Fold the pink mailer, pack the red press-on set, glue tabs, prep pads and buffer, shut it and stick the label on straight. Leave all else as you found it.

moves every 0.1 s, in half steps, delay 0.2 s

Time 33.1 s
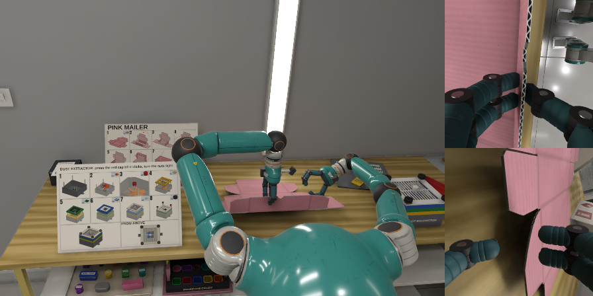C529 R591723565415546475449417522034t500474630i512525630m488525630e651688505 L546694503500600497510497401000t500509644i512494646m488494646e474635482

R439506497
R439506494
R442502494
R449502495
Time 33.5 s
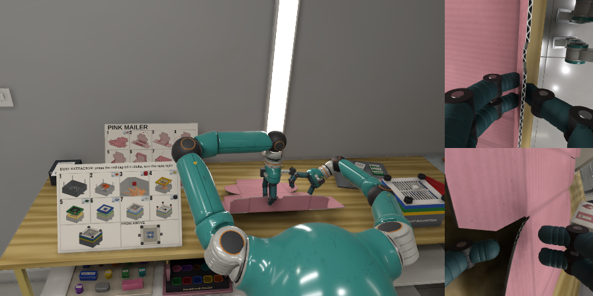C529 R576725564415546476449417521034t500474630i512525630m488525630e645691506 L546695503500600497510497401000t500509644i512494646m488494646e474635482

R467500496
hold
hold
Rt500504500i500496500m500496500
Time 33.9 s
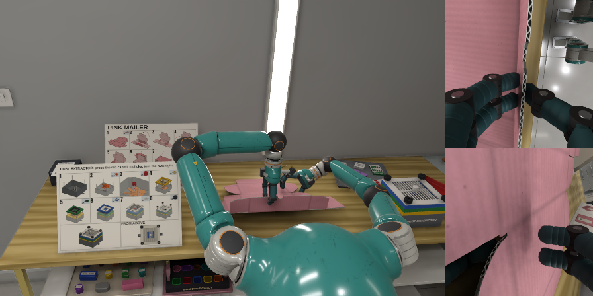C529 R569725563415546476449417521034t500474630i512525630m488525630e643692506 L546695503500600497510497401000t500509644i512494646m488494646e474635482

Rt500505500i500495500m500495500
Rm500495500
Rt500503500i500495500m500495500
Rt500502500i500495500m500495500
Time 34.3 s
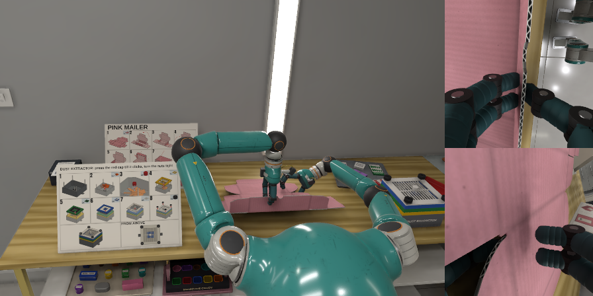C529 R569725563415546476449417521027t500478630i512521630m488522630e643692506 L546695503500600497510497401000t500509644i512494646m488494646e474635482

Rt500502500i500495500m500495500
Rt500503500i500495500m500495500
Rt500504500i500495500m500495500
Rt500504500i500495500m500495500
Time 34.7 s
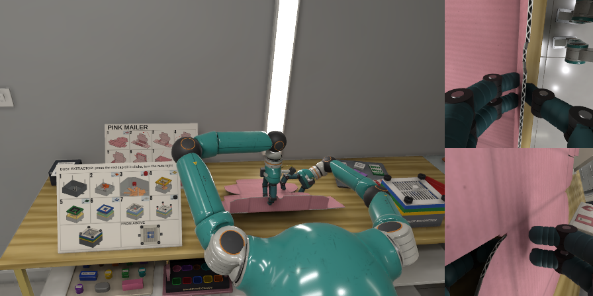C529 R569725563415546476449417521018t500481630i512515630m488516630e643692506 L546695503500600497510497401000t500509644i512494646m488494646e474635482

Rt500504500i500495500m500495500
Rt500504500i500495500m500495500
Rt500504500i500495500m500495500
Rt500504499i500495500m500498500
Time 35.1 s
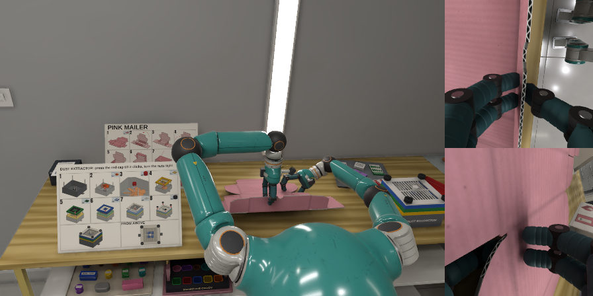C529 R569725563415546476449417521008t500485630i512510631m488511631e643692506 L546695503500600497510497401000t500509644i512494646m488494646e474635482

Rt500502498i500499499m500498499
Rt500506495i500496497m500495497
Rt500510493i500493495m500492495
Rt500511493i500492495m500491495
Rt500512493i500491495m500490495
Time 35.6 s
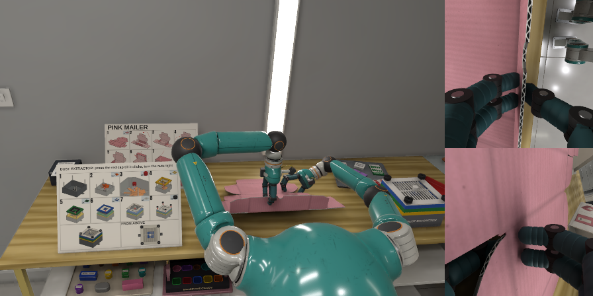C529 R569725563415546476449417521004t500487630i512507630m488509631e643692506 L546695503500600497510497401000t500509644i512494646m488494646e474635482

R500502500500500500500
hold
hold
R500498503510500501500 L500512497503500500500
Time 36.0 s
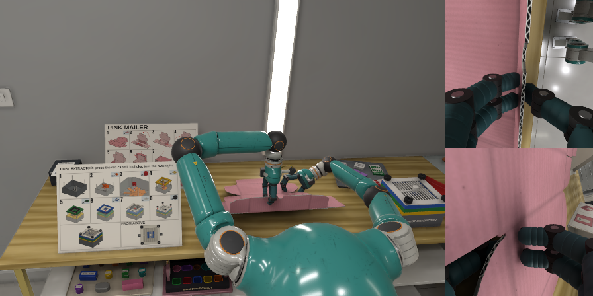C529 R569725563414546476450416521003t500487629i512507630m488508630e644693506 L546695503500600497510497401000t500509644i512494646m488494646e474635482

R500498503520500505500 L500526494507500501500
R500498500527502507500 L501534490511500503500
R500494500533502507500e545500485 L501538487514500503500
R500492497537500508500 L503544486516500501500
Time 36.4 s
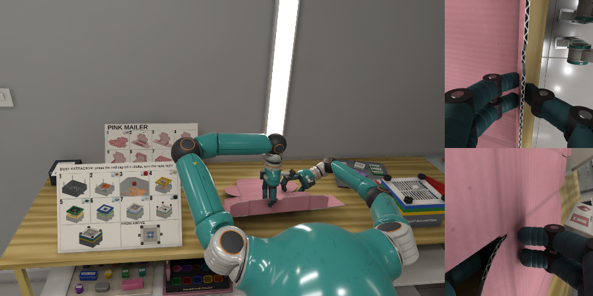C529 R569725564413545481452413513002t500488629i512507630m488507630e649694504 L546698502499600500510501401000t500509644i512494646m488495646e474636483

R499494496538500509500 L501548487516500501500
R498494493543500511500 L501552487517500503500
R501494490544498512500 L503552486518500504500e514502508
R501494484544498512500 L501552484520500503500e517502508
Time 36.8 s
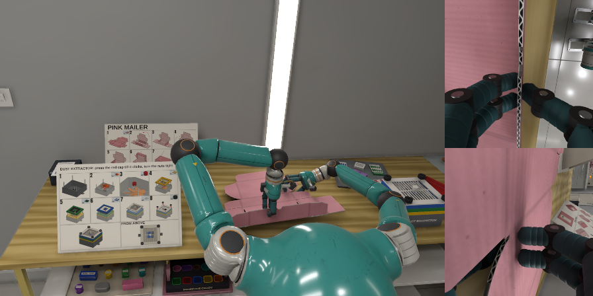C529 R569724564410543493457410492001t500488629i512507630m488506630e656695501 L546707500498599511510511401000t500509644i512494646m488495646e473638483

R501494482543498511500 L501552484518502501500
R501496479543496511500m500495496 L503552486517502503500
R503498477543496511500 L503550486517500503500
R501500476538496509500e524528470 L501546487516500501500
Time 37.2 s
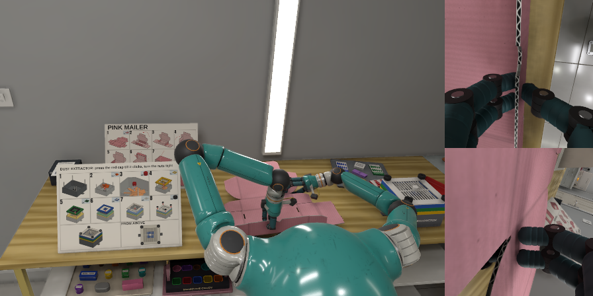C529 R569722561406535505466414463001t500488629i512508630m488505630e664700495 L546719497497597525509525404000t500509644i512494646m488495646e476639485

R501502476534494511500e517526474 L503540489516500501500
R500502477530492507500 L501534490513500501500
R500508475525488503500i500490494m500496498 L503540491507500501500
R500504472525484500500 L501538499504500501500
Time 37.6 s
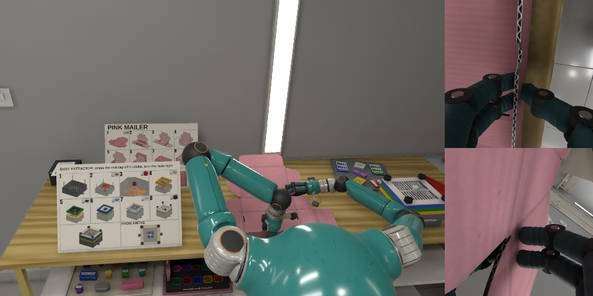C529 R570721557404525511474426439001t500488630i512508630m488505629e669706488 L547727494496593537509537408000t500508644i512494646m488494646e482643489

R498498473528484500500
R498492476531484500500i500493496m500496499 Li500512496m500511496
R500490475533484498500 L499526518497498500500
R498492473532484495500
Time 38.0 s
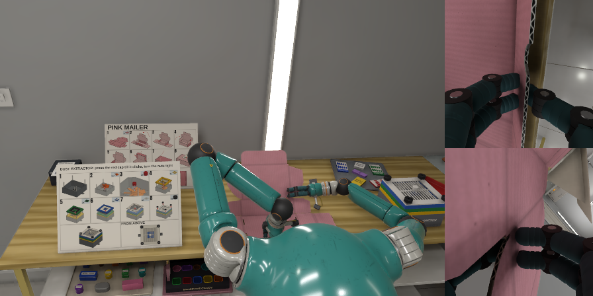C529 R571719552402521507482443420000t500488630i512505629m488505628e670710485 L547729491496591542508542410000t500510644i512495644m488495644e486644491

R498492473532484495500
R498494473532484495500e511492494
R498496473532484493500
R500498472531486491500
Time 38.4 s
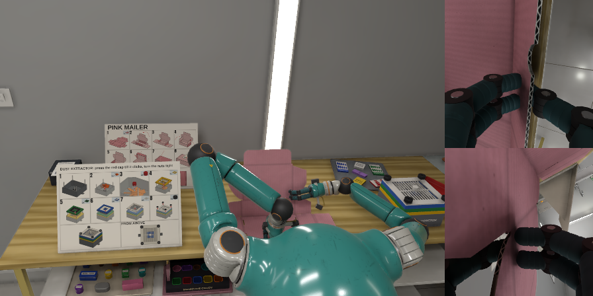C529 R571716546402522502491467406000t500488629i512505629m488505628e672710484 L547729491496591541509541409000t500510644i512496644m488496643e485644491

R500500472532488490500
R501502470534488488500
R500504469534490488500
R501508467532494487500
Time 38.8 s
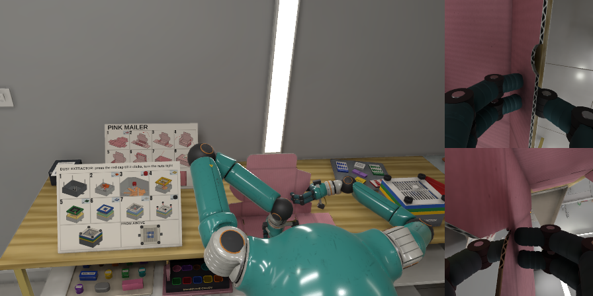C529 R572715540404527500498493400000t500489629i512504629m488505628e675709481 L547730491496591541509541409000t500512645i512497644m488497643e485645491

R501508467532498487500e532478478
R501510467534502485500e535472476
R501514467534504485500e534474474
R501520467534504488500e534474471
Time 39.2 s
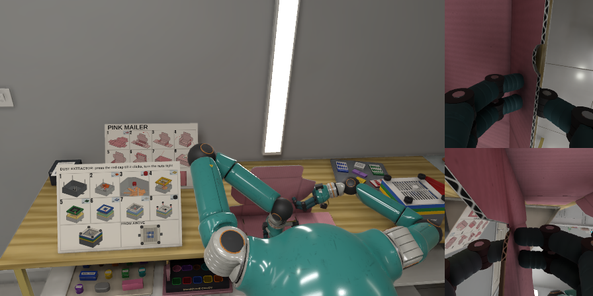C529 R573715532406535505502520402000t500489629i512503629m488506629e682705477 L547730491496591541509541409000t500512645i512497644m488498643e485645491

R502524466532504490500e529478470
R501526467532504493500e524488470
R500528469532502495500e521496470
R501530470531502500500t500511492i500497497e519500469
